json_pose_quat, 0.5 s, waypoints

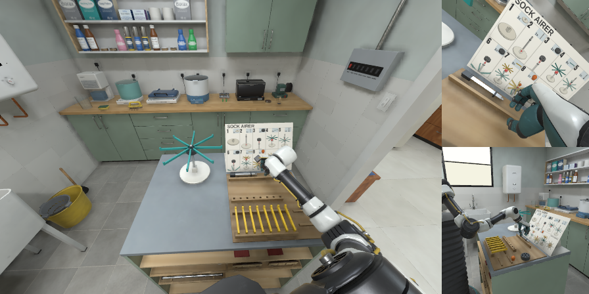R 470 -495 107, 0 1 -100, 92 -39 0, 21, tips 15 29 124, 24 65 125, 6 65 125, -10 40 66, -22 40 59. Base. Camera 69 -43 692, 72 -34 -60, -43 -90 0
{"arm": {"position": [0.470, -0.495, 0.107], "rotation": [0.003, -0.834, -0.552, -0.003], "gripper": 0.021, "thumb": [0.015, 0.029, 0.124], "index": [0.024, 0.065, 0.125], "middle": [0.006, 0.065, 0.125], "ring": [-0.010, 0.040, 0.066], "little": [-0.022, 0.040, 0.059]}, "base": [0.000, 0.000, 0.000]}

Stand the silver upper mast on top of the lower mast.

{"arm": {"position": [0.567, -0.425, 0.067], "rotation": [0.061, -0.829, -0.550, -0.085], "middle": [0.006, 0.066, 0.125], "little": [-0.021, 0.040, 0.059]}}
